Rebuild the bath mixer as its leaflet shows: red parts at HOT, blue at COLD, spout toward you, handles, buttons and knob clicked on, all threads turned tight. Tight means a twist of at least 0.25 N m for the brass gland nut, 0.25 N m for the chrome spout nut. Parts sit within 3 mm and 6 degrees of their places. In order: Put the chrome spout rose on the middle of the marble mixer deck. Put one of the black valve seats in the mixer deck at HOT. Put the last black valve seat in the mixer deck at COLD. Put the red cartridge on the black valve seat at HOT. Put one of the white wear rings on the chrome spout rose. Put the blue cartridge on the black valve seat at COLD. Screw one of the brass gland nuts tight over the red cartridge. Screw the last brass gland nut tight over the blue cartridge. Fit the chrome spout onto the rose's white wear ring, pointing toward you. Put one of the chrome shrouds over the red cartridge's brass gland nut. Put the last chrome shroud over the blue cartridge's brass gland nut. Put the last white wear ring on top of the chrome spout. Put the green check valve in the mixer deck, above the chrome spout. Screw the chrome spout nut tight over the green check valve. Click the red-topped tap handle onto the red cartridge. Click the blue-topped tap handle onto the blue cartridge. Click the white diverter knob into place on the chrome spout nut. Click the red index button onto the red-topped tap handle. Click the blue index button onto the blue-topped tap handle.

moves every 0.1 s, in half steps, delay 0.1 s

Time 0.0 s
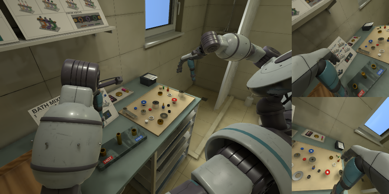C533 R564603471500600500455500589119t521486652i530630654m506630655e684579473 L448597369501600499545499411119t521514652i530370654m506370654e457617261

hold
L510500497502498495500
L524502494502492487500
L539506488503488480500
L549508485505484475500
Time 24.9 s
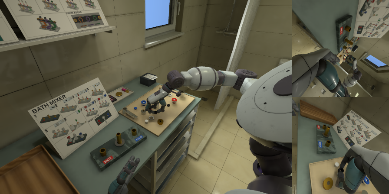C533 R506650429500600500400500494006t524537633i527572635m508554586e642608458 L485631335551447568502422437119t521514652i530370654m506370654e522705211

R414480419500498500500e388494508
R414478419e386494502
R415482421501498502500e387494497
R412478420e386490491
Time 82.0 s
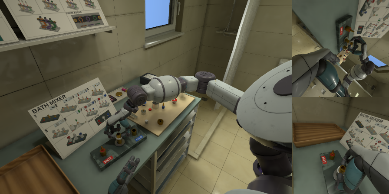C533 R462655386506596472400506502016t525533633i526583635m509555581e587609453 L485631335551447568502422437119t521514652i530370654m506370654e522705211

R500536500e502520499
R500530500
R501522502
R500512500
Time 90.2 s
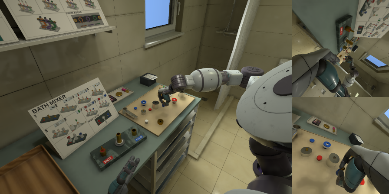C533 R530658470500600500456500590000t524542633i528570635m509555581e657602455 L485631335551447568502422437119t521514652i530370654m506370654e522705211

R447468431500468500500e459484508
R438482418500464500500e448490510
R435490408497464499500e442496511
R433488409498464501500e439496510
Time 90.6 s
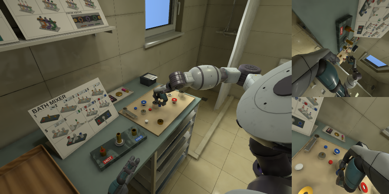C533 R517651453500600500435500576000t524542633i528570635m509555581e648600457 L485631335551447568502422437119t521514652i530370654m506370654e522705211

R433490409498462501500e434498508
R435490408498462501500e436498507
R433490409498462501500e430498506
R433490409498464501500e427496503
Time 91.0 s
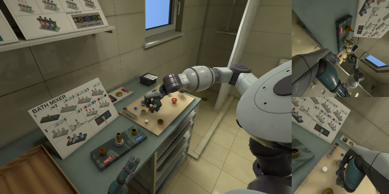C533 R505650437500600500419500559000t524542633i528570635m509555581e634599459 L485631335551447568502422437119t521514652i530370654m506370654e522705211

R433488409498464501500e426492501
R436488410498464501500e428494500
R438492413498464501500e423498496
R441490420498466501500e429500495
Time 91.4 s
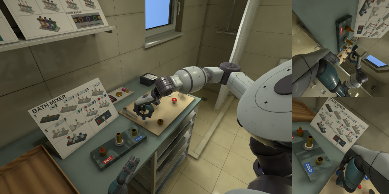C533 R491648418501600500407501536000t524542633i528570635m509555581e618598459 L485631335551447568502422437119t521514652i530370654m506370654e522705211

R450488432499472503500e436496491
R462496446499478503500
R475508466499486503500
R487522484500490500500
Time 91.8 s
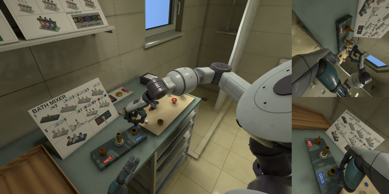C533 R481646405500600500402500518000t524542633i528570635m509555581e607598458 L485631335551447567502422437119t521514652i530370654m506370654e522705211

R494524494
R499520498
R502512499498500501500
hold
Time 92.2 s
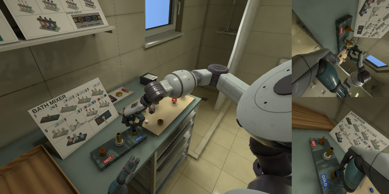C533 R480651404500600500401500515000t524542633i528570635m509555581e606600458 L485631335551447568502422437119t521514652i530370654m506370654e522705211

R500500500
hold
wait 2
R499504498505500504500
R497510499508500507500
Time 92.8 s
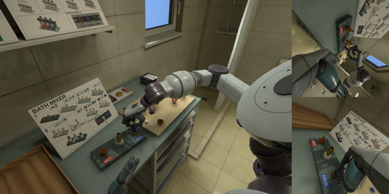C533 R480651404500600500401500515000t524542633i528570635m509555581e606601458 L485631335551447568502422437119t521514652i530370654m506370654e522705211

R499518498
R499522498
R500524500e500506500
R500522500
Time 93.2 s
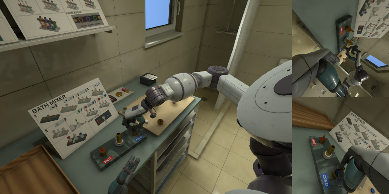C533 R480655404497600503401497515000t524542633i528570635m509555581e606603458 L485631335551447568502422437119t521514652i530370654m506370654e522705211

hold
R500504500
hold
hold
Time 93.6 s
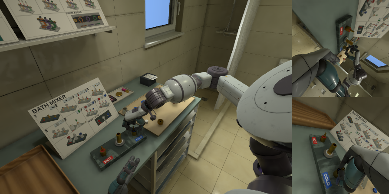C533 R480657404497600503401496515000t524542633i528570635m509555581e607603458 L485631335551447568502422437119t521514652i530370654m506370654e522705211

hold
Rt500502499i500498499
Rt501500500i500499500
R500498500t500499500i500501500
R500494500t500499500
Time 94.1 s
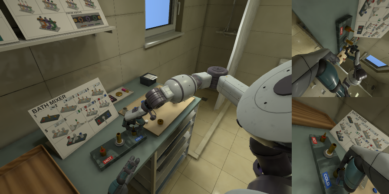C533 R480657404497600503401496515000t525542633i528570636m509555581e606603458 L485631335551447568502422437119t521514652i530370654m506370654e522705211

R500484500t500499500i500502500
R500470500t500498500
R500446500t500495500i500505500m500500501
R503428501t500493500i499509499m500499506e503460501
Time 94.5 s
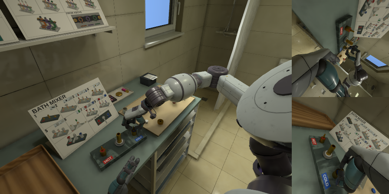C533 R480652404497600503401496515003t524540633i528572636m509555581e606601458 L485631335551447568502422437119t521514652i530370654m506370654e522705211

R508428507t500495500m500500507e513458502
R516446512t500499500m500500508
R517470516i499502500m500500506
R516488517m500500505
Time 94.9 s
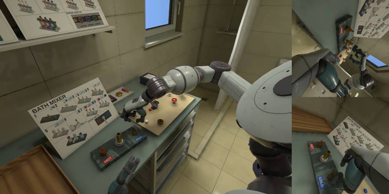C533 R482640405497600504401496515012t524535633i527580635m509554589e610594458 L485631335551447568502422437119t521514652i530370654m506370654e522705211

R508498511
hold
R500500500
hold
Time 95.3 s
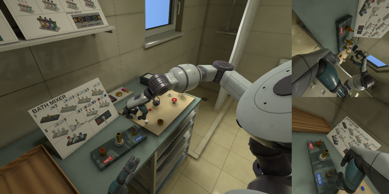C533 R483639407497600503401496515011t524536633i526581635m509554593e611594458 L485631335551447568502422437119t521514652i530370654m506370654e522705211

Ri500500501
Rt500496505i499505507m499500505
Rt500485515i500520517m498504525
Rt499466520i502537519m498531551
Rt500459514i505539511m500559554
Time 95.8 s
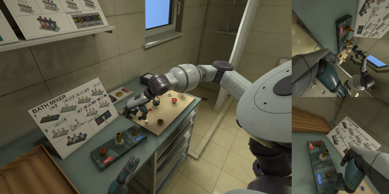C533 R484639407497600503401496515026t524527643i525594648m507554608e611594458 L485631335551447568502422437119t521514652i530370654m506370654e522705211

Rt499468505i507527502m502570536
Rt498482499i506509500m502542514
Ri504505499m501523501
Rt498496499m501509499
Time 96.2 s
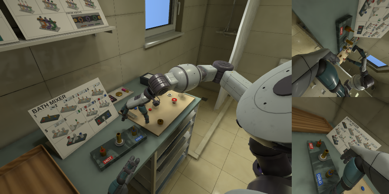C533 R483639407497600503401496515115t523489653i532627655m509622656e611594458 L485631335551447568502422437119t521514652i530370654m506370654e522705211

hold
hold
R510504506500498500500t500506501i500498501m500498500
R524508515500496500500t500510501i500494501m500494500
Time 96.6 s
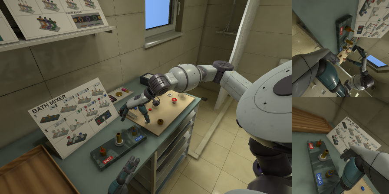C533 R484639407497600504401496514119t521488652i534630654m509630654e612595459 L485631335551447568502422437119t521514652i530370654m506370654e522705211

R546514527500494500500t500512501i500491501m500490500
R568518538497492499500t500511500i500490500m500489500e587512506
R586524549496490497500t500511500i500490500m500489500e610508502
R593526555496486497500t500511500i500490500m500489500
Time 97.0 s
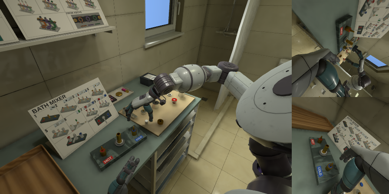C533 R494642413497600503401497510098t522501653i533619655m509619654e629597459 L485631335551447568502422437119t521514652i530370654m506370654e522705211

R596526555498486496500t500511500i500490500m500489500
R596528555498486496500t500512500i500489500m500489500
R590526554498488496500t500512500i500489500m500489500
R584524550496488497500t500510500i500489500m500489500e601506477
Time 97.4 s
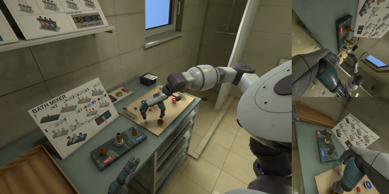C533 R516648425498600502400498499067t522516653i533604655m509604654e653601456 L485631335551447568502422437119t521514652i530370654m506370654e522705211

R569520540496490497500t500507500i500489500m500489500e582500479
R555516532498494496500t500499500i500499500m500499500
R536510521499496498500t500504499i500498499m500498499
R523508513499496498500t500499500i500498500m500498500
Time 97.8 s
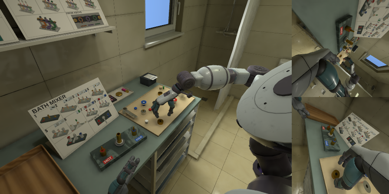C533 R528651432499600500400499494055t522521653i533597655m509596655e667601452 L485631335551447568503422437119t521514652i530370654m506370654e522705211

R510504506t500499500i500499500m500499500
Rt500503500i500497500m500497500
Rt500501500i500499500m500499500
Rt500502500
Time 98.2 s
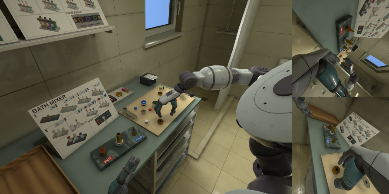C533 R530652433500600500400500493050t522523653i533594654m509593654e668601452 L485631335551447568502422437119t521514652i530370654m506370654e522705211

Rt500506500i500497500m500497500
Rt499500500i500499500m499500500
Rt500499500m500500501
Rm500501500
hold
R493508499
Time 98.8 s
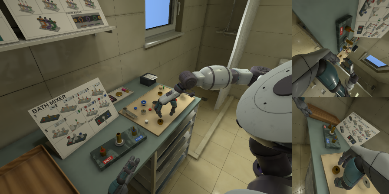C533 R530652433500600500400500493049t521524653i533593655m509593655e668601452 L485631335551447568502422437119t521514652i530370654m506370654e522705211

R486518499
R471536497
R464546497
R469550496
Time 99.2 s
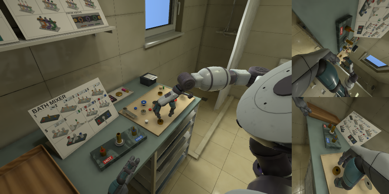C533 R525658432500600500400500493049t521523653i533593655m509593654e662603454 L485631335551447568502422437119t521514652i530370654m506370654e522705211

R483544498
R493532499
R500522500
R500510500
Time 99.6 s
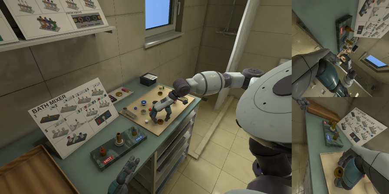C533 R522665432500600500400500493049t521523653i533593655m509593654e660606454 L485631335551447568502422437119t521514652i530370654m506370654e522705211

R500504500
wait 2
Rt500503500i500497500m500497500
Rt500505500i500495500m500495500
hold
